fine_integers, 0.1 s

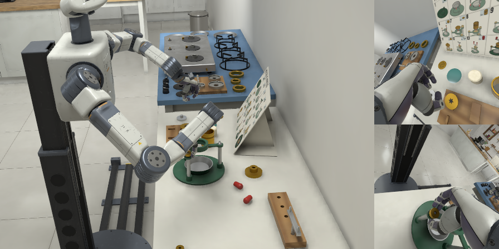R 410 -75 143, -2 0 -100, -71 71 1, 30, tips 15 24 124, 24 69 125, 6 67 125, -10 40 66, -21 39 60. L 441 355 171, 0 0 -100, -70 -72 0, 12, tips 17 -28 107, 17 -66 108, 7 -44 74, -10 -40 66, -21 -39 59. Base. Camera 390 -1559 1047, 1 89 -47, 100 -4 -4
41031,-7490,14342,12001,-28860,-53,2966,1525,2358,12409,2358,6908,12518,639,6741,12529,-970,3987,6594,-2148,3914,5972,44118,35520,17150,29082,-11840,-75,1194,1719,-2791,10668,1734,-6593,10778,662,-4377,7399,-962,-4026,6571,-2145,-3930,5937,0,0,0

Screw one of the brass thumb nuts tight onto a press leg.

41022,-7505,14350,12005,-28860,-49,2329,1521,2574,12408,2358,6511,12518,640,6255,12532,-973,3978,6589,-2111,3922,5913,44098,35524,17172,29082,-11842,-72,1185,1722,-2782,10669,1770,-6612,10777,660,-4381,7413,-965,-4020,6555,-2104,-3935,5863,-2,14,-1
